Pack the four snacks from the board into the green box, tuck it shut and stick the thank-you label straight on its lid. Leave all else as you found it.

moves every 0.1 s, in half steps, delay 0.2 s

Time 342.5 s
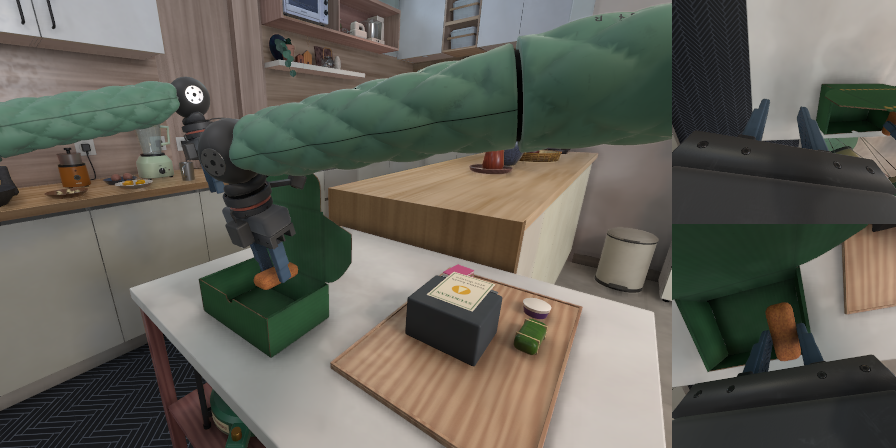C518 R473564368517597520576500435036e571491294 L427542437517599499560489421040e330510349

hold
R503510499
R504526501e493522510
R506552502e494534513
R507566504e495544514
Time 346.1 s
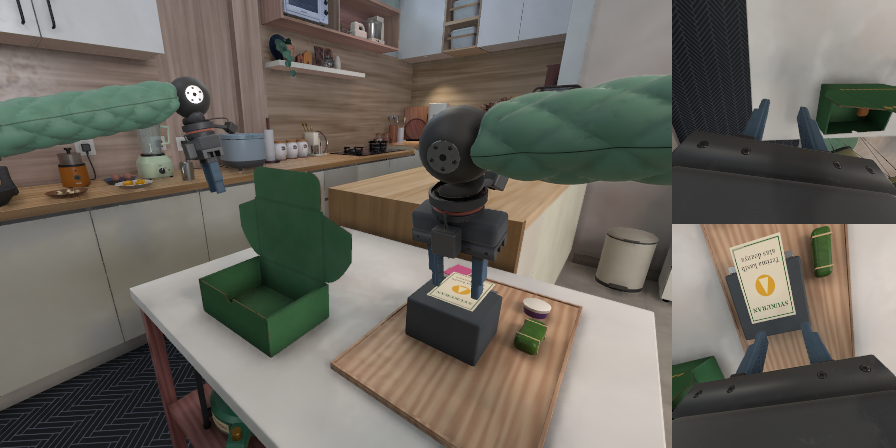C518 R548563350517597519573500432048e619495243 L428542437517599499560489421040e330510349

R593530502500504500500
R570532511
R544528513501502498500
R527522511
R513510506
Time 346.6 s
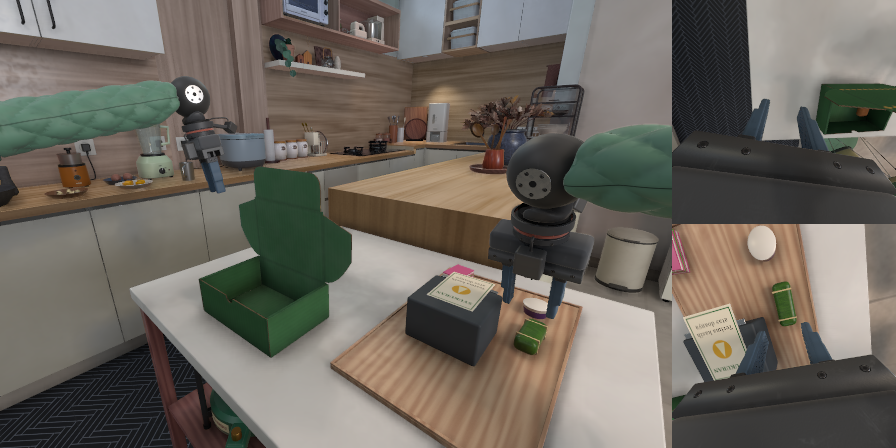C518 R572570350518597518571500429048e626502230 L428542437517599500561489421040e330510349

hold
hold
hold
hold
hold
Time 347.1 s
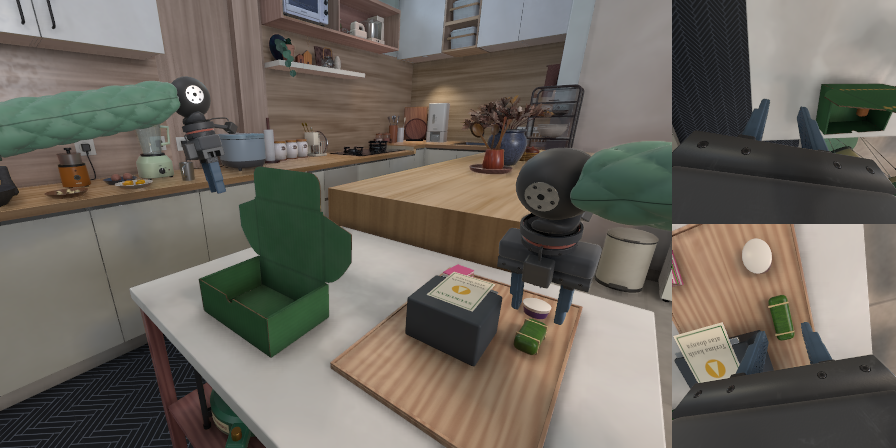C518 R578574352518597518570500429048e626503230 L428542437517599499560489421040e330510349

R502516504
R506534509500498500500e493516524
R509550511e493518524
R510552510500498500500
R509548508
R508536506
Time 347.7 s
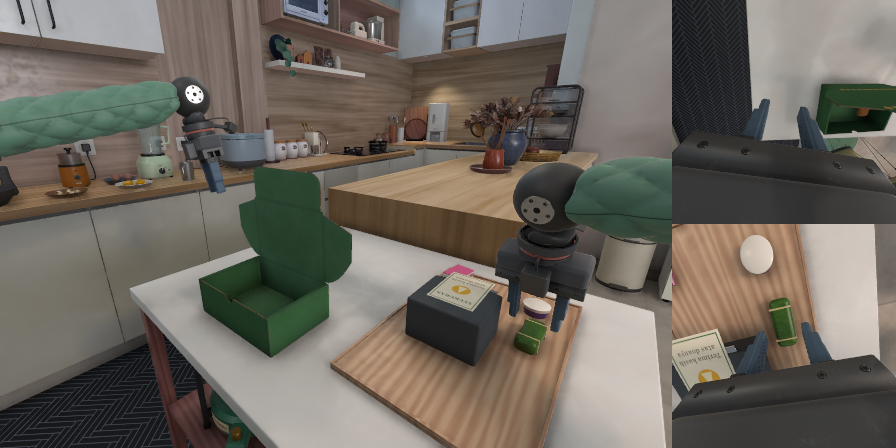C518 R578578353518597518571500429048e626505232 L428542437517599499560489421040e330510349

R503520502
R503506499
hold
R501496498500500500497
R499498497500500500496
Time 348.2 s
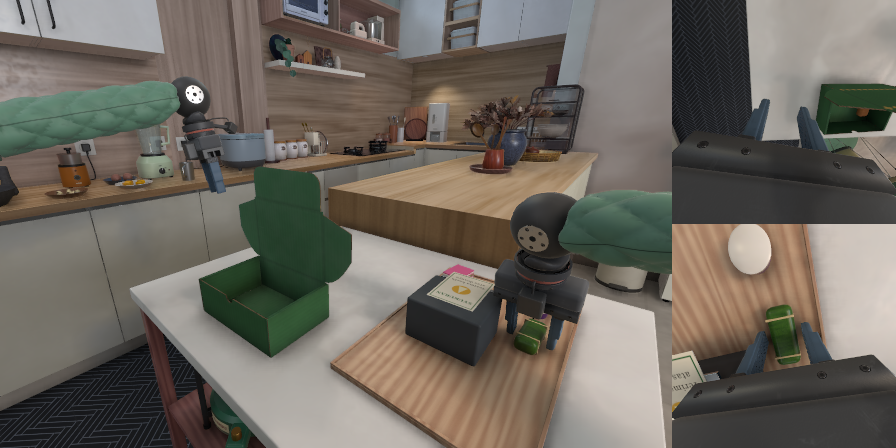C518 R580589355518597518571500430048e626509234 L428542437517599499560489421040e330510349

hold
R501498498500500500497
R501496498
R501496498500500500497
hold
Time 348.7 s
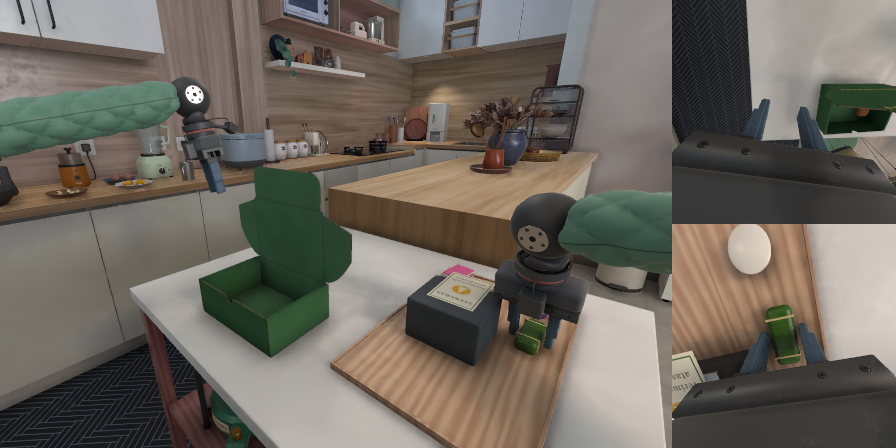C518 R580589355518597518571500430041e626509234 L428542437517599499560489421040e330510349

R499498497500500500497
R499498497
R499498497500500500497
hold
hold
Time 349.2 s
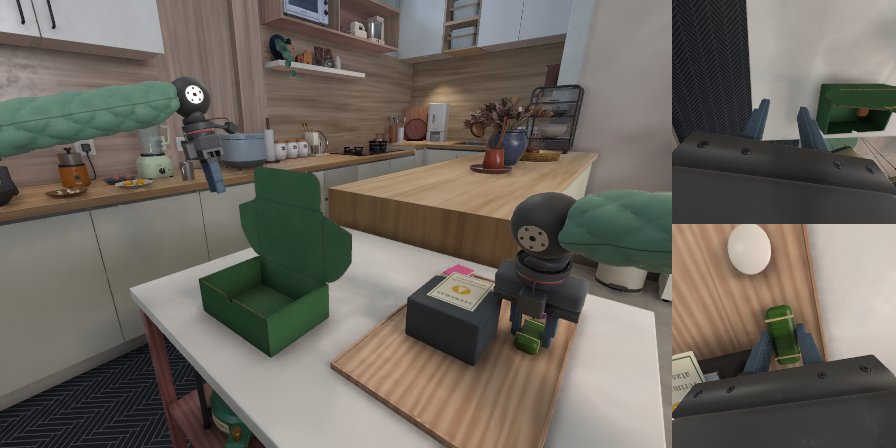C518 R580589355518597518571500430035e626509234 L428542437517599499560489421040e330510349

hold
R501496498500500500497
R501496498500500500496
R501496498500500500509
R499498497500500500497
hold
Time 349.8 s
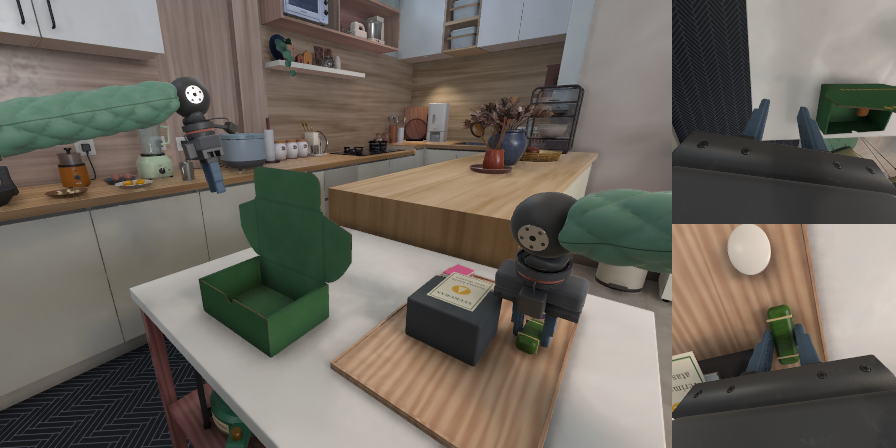C518 R580588355518597518571500430030e626509234 L428542437517599499560489421040e330510349

hold
R501498498502500501496
R501498498502500501509
hold
R500498500500500500497
R500498500500500500509
R499498497500500500509
hold
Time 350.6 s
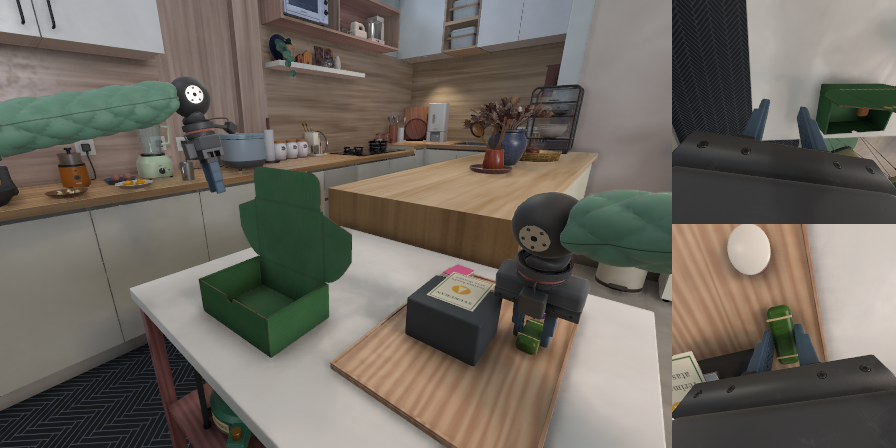C518 R580588355518597518571500430029e626509234 L428542437517599499560489421040e330510349

R498488496500500500497
R495470494
R486444481
R473422465500500500509e502468487
R455414445500498500497e502464482
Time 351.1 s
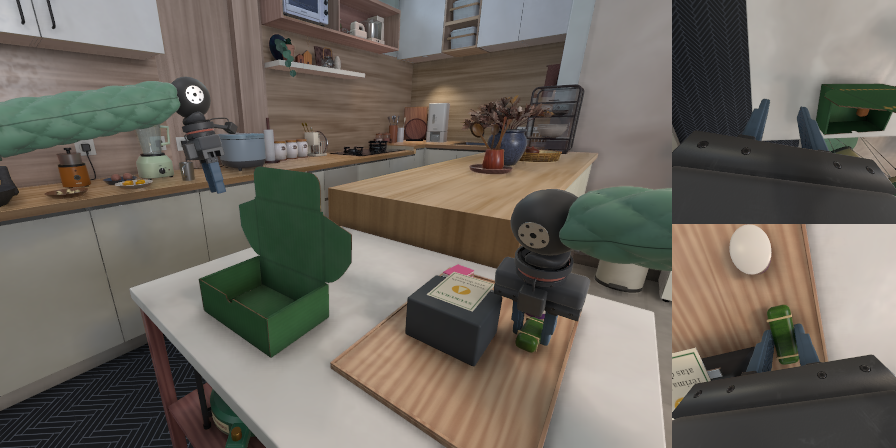C518 R580586355518597518571500430029e626508233 L428542437517599499560489421040e330510349

R438422431500496500496e502472482
R417440437500496500509e496476499
R394452460e481474535
R377462489499498502497e466474571
R372470507497498501496e457478592
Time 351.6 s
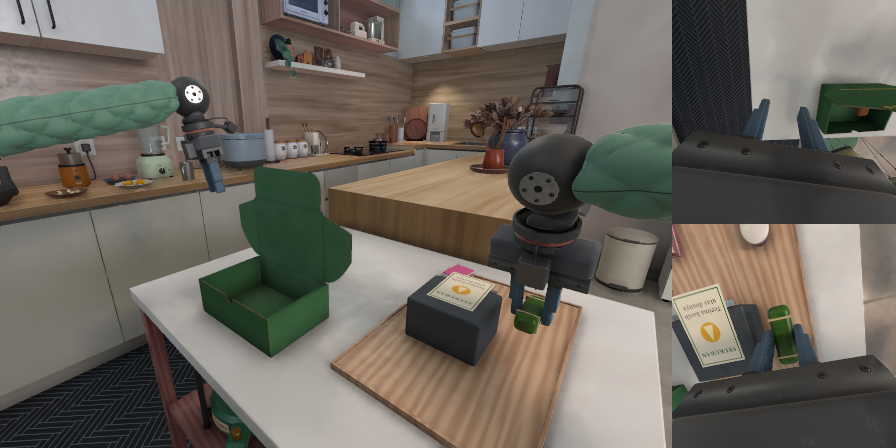C518 R567568342518596519573500431028e627500227 L427542437517599500561489421040e329510349

R369474518498498499509e445476606
R371476523500498500509e440480607
R372478529502498501497e435486606
R374482536e427488608
R377486539500498500500e419488609
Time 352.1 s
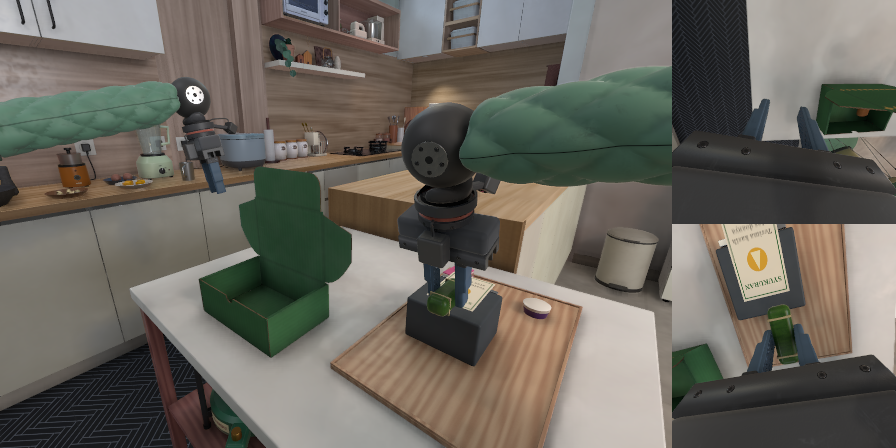C518 R535561344518597519574499432029e616492247 L428542437517599499560489421040e330510349

R376488544500498500509e413492607
R379494546502498501497e413500600
R380498552502498501496e408504597
R384500557502498501509e403508594
R385504562e394512592
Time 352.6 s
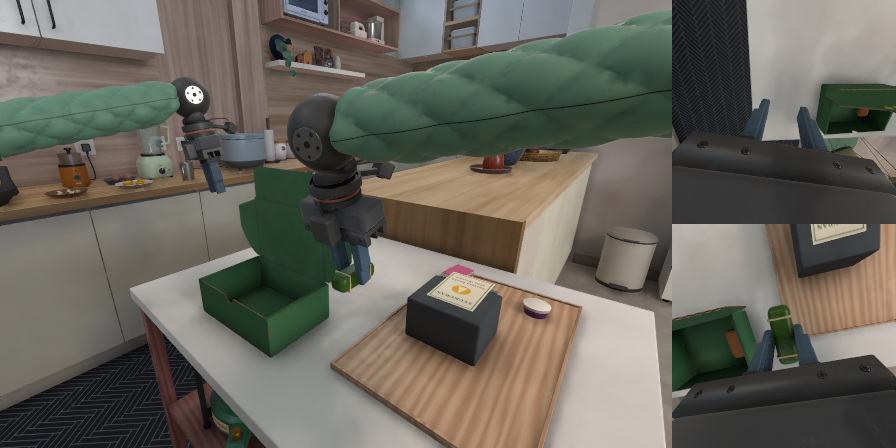C518 R503558355518597519574499433028e596488273 L427542437517599499560489421040e330510349

R390510566e393520587
R392512570e392526581
R397514570502498501500e389524575
R403514567502498501509
R416512559
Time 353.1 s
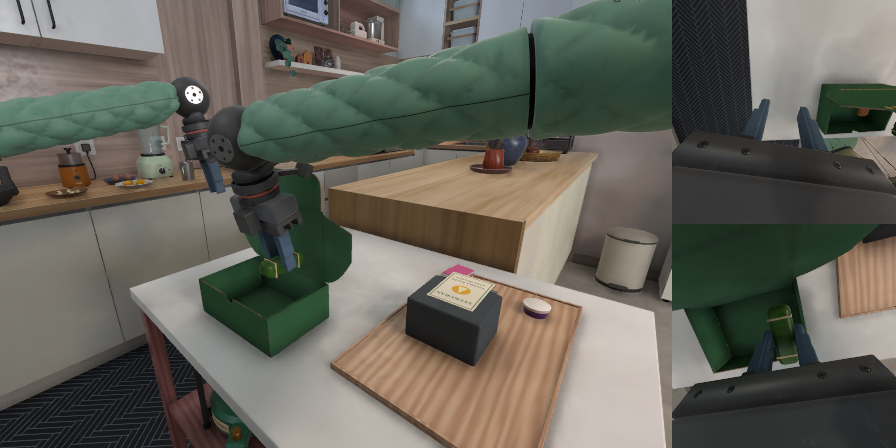C518 R476560369518597519575499434028e570489294 L427542437517599499560489421040e330510349

R430508549
R448506537
R463502526500498500509e447518525
R481500514e465512515
R492498504
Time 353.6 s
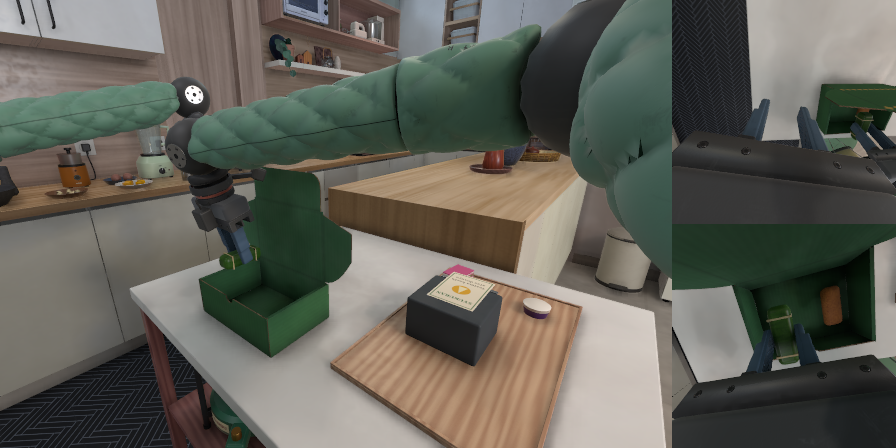C518 R453564386517597519575500434029e549493306 L427542437517599499560489421040e330510349

R500498500
R501496498502500501500
hold
hold
R501510498
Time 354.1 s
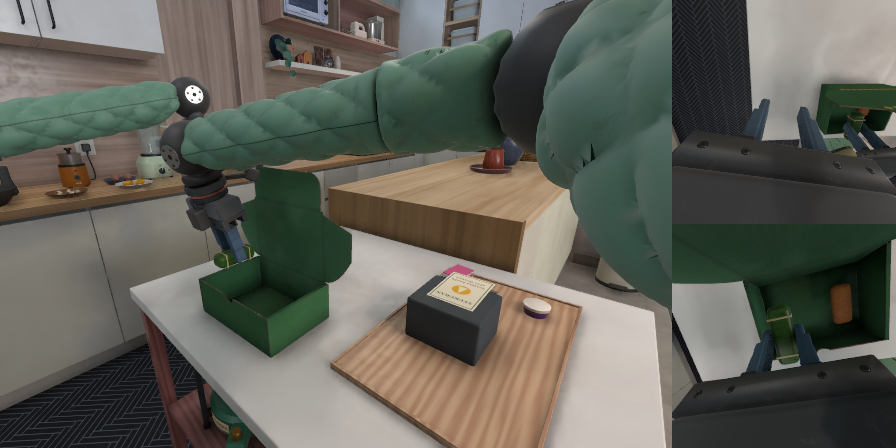C518 R450564388517597519576500435030e545493307 L428542437517599499560489421040e330510349

R504528501
R505552503
R507568504e488548514
R507574504e489548512
R507570504
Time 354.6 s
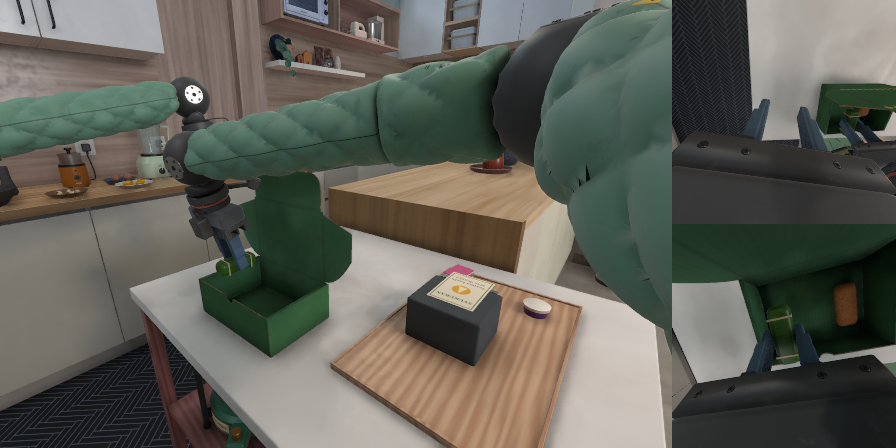C518 R450570389517597519576500435030e546497308 L427542437517599499561489421040e330510349

R506554502
R504540501
R504526501
R503518499500498500510
R501510498500498500508
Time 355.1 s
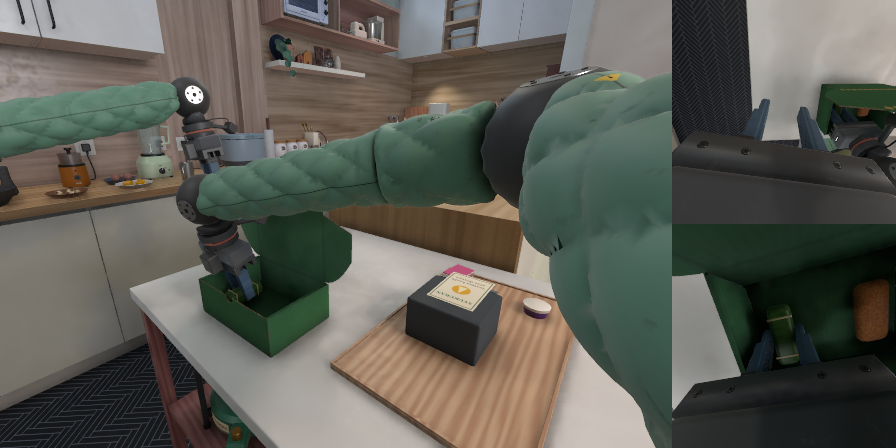C518 R452587390517597520576500435030e545506309 L428542437517599499560489421040e330510349

R501502498500500500500
hold
hold
hold
R499478497
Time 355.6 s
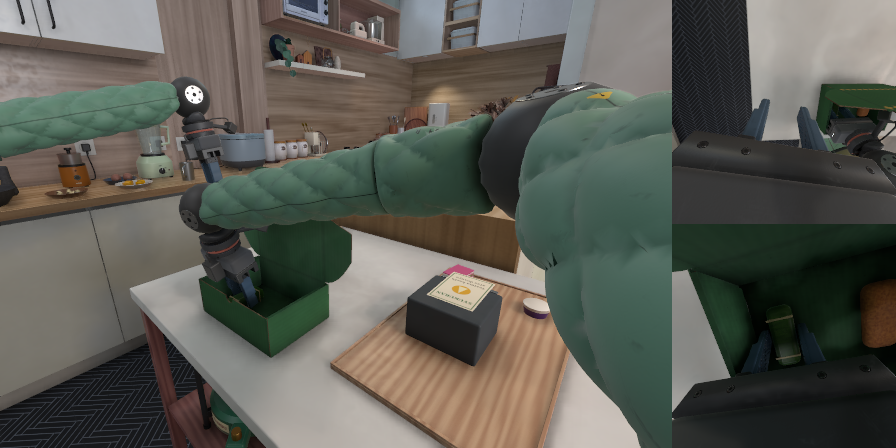C518 R452590390517597519576500435038e545508310 L427542437517599499560489421040e330510349

R497456493e489484502
R494422491e491468499
R496398488500500500524e493456496
R510384478e508450488
R530386467501500498500e529450479
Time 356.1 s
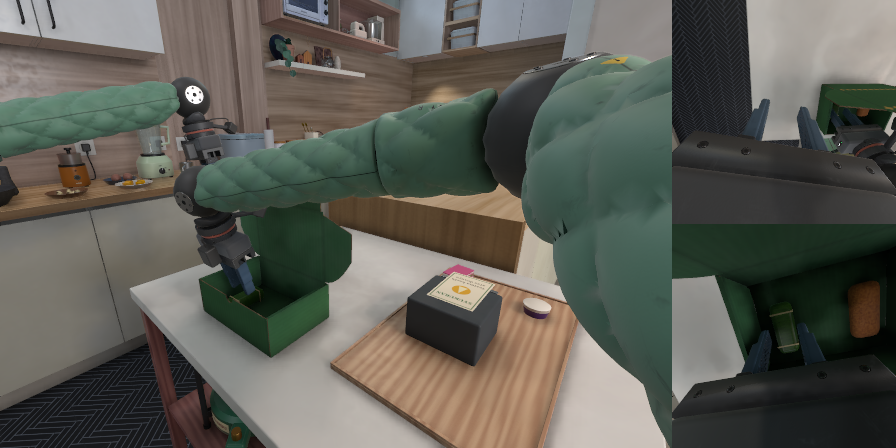C518 R451580390517597520576500435038e545503309 L428542437517599499560489421040e330510349

R560406454e556458468
R584426444501500498500e578466456
R599444439e590476450
R608450438501500498500e595478441
R610458437e596486437
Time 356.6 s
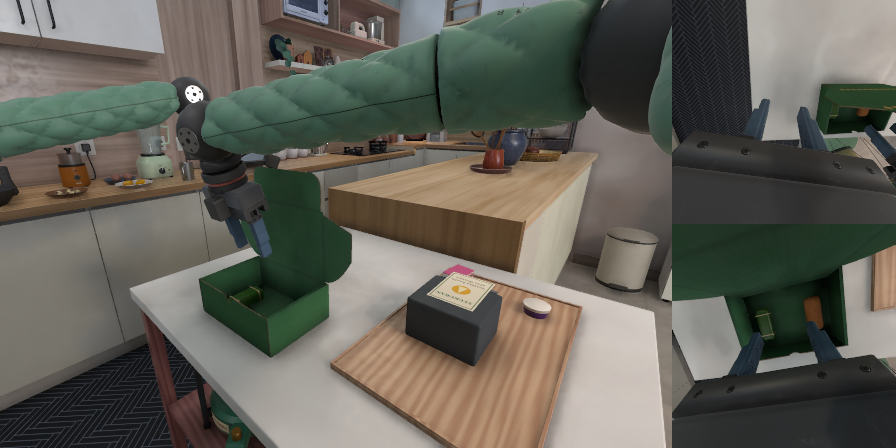C518 R464556379518596521576500435062e558488301 L428542437517599499560489421040e330510349

R611468435e593496435
R615472438e594500429
R615480440e592504425
R621488447e588512424
R625496454e584518422
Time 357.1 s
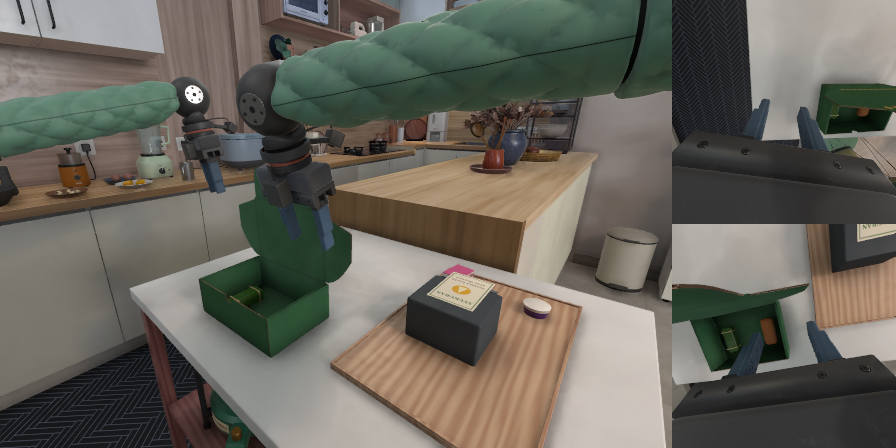C518 R492547364518596522577500436062e583483282 L427542437517599499561489421040e330510349

R624506470501502498500e573524428
R628514483e566530431
R623522497e558536440
R625528505e551542446
R625534515501500498500e545542451
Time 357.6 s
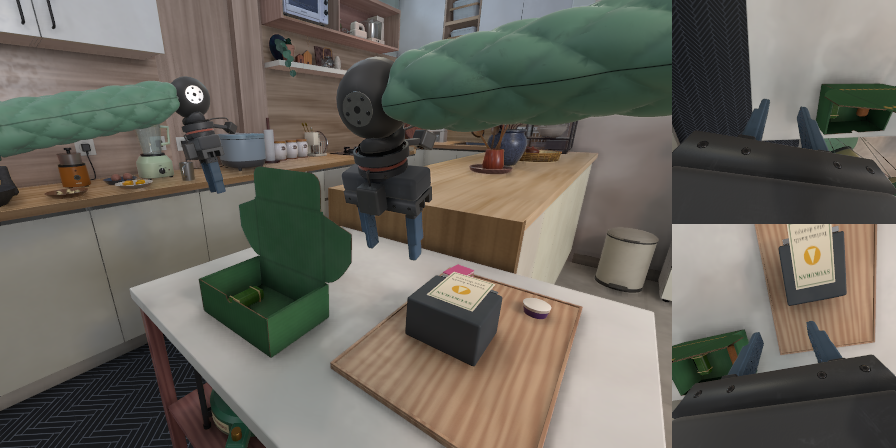C518 R524549356518596522576500435062e605486261 L428542437517599499561489421040e330510349

R622540520e533538462
R620542526e527540470
R616542528501500498500e523542477
R617544531e518542484
R615544530e513534487
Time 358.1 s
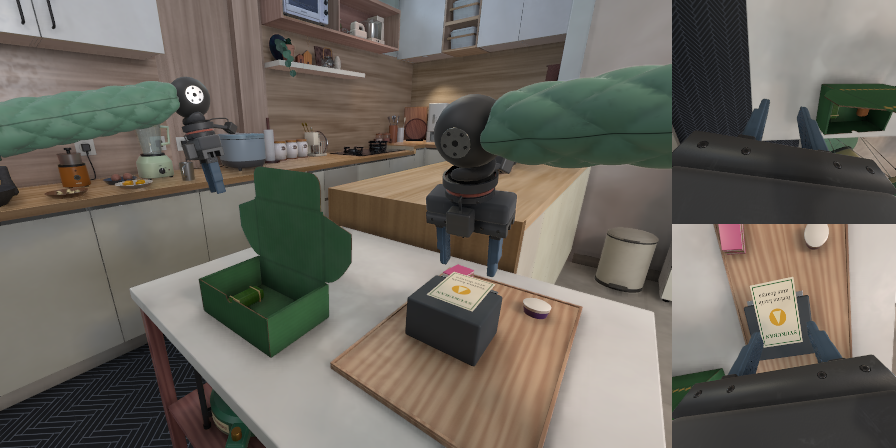C518 R555559361519596522576500435062e617494247 L428542437517599499560489421040e330510349

R611542529503500499500
R602538528
R585532524
R568524517501500498500
R550516512e497516512
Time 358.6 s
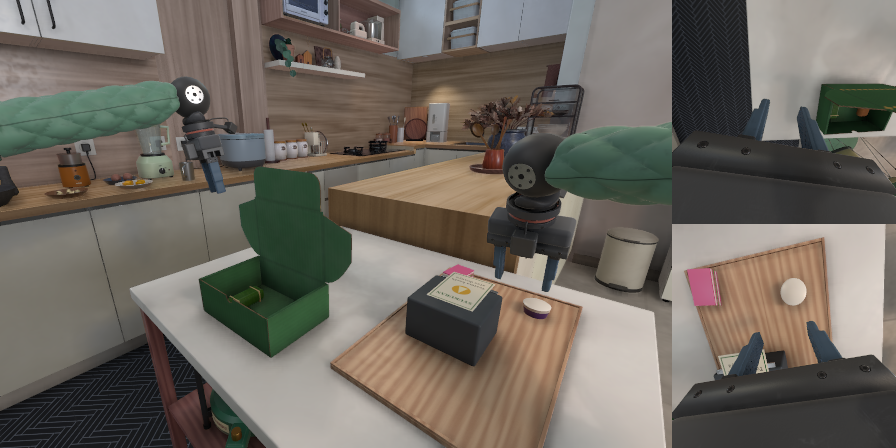C518 R583570369519595523576500435062e622502241 L428542437517599499560489421040e330510349

R533508508e496508509
R517502504
R506500499
hold
hold
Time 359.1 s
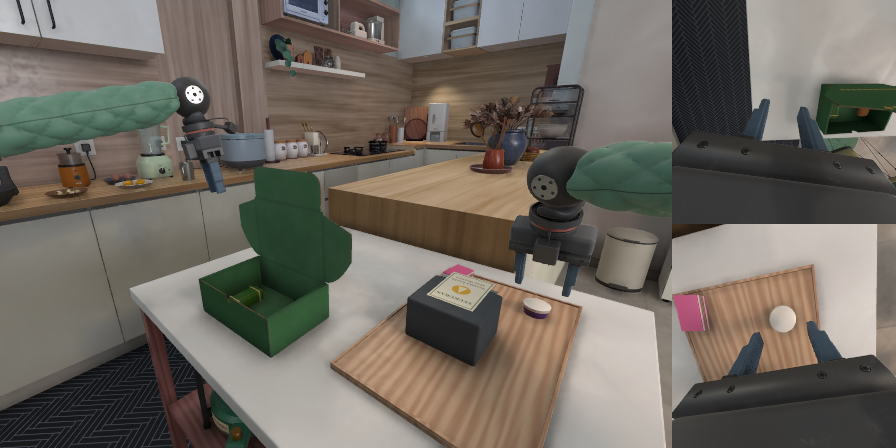C518 R593574372520595523576500435062e622505240 L428542437517599499560489421040e330510349

R502514504
R506534509
R508548513
R511550512
R509544511e489524527
R508536506
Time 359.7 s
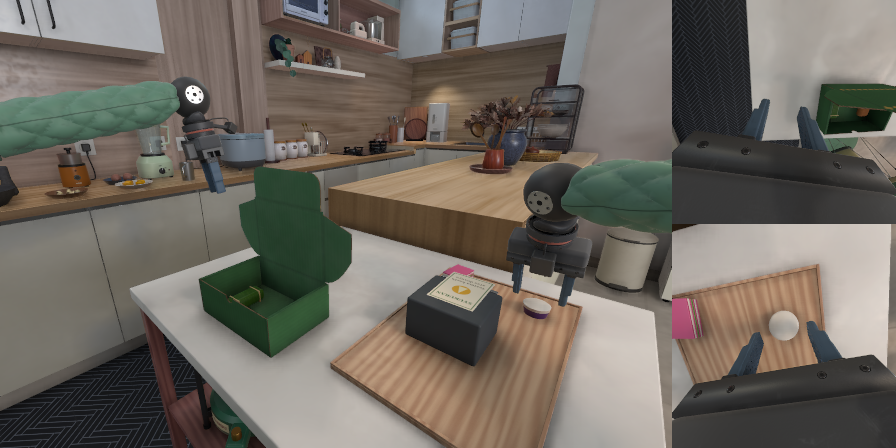C518 R594582375520595523576500435062e622508242 L428542437517599499560489421040e330510349

R505518503
hold
hold
R498498499500500500497
R498498499500500500496
hold
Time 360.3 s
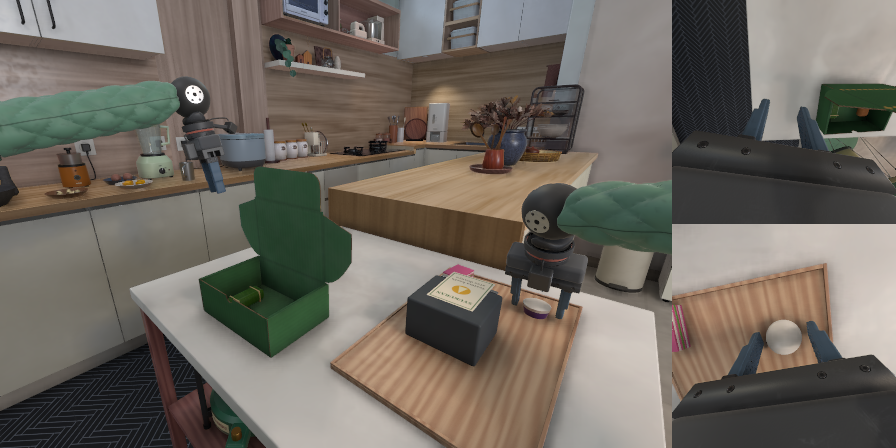C518 R595588376520595523576500435062e621511244 L428542437517599499560489421040e329510349

R501496498500500500497
hold
R499498497500500500497
R499498497
R499498497503500499497
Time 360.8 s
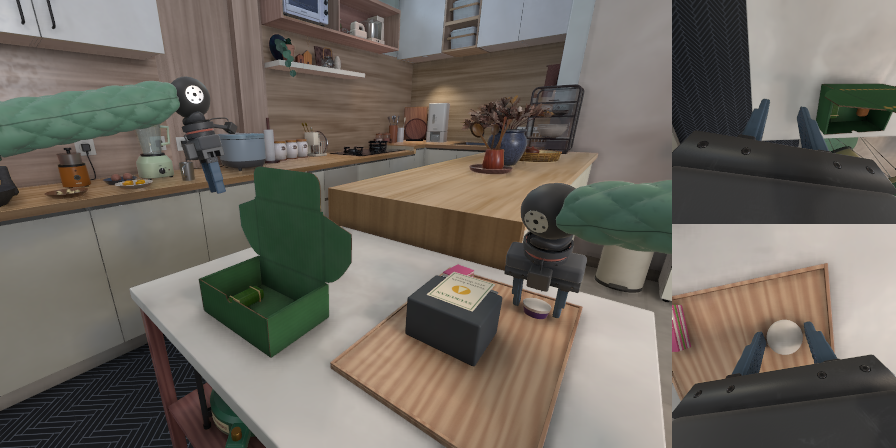C518 R595588376520595523576500435055e621511244 L428542437517599499560489421040e330510349

hold
R502498497500500500497
hold
R501496498500500500497
hold
